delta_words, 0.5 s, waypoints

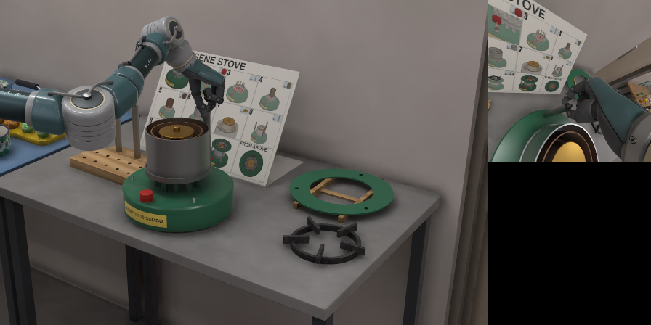R -83 625 1716, 0 100 0, 92 0 40, 0, tips 5 39 124, 26 57 125, 6 45 69, -10 42 62, -21 40 56. Base. Camera 840, 0 40 91, 100 -1 0

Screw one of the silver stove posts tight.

R right 0 open 1t513508497i494492496m500500500r500500500l500500499
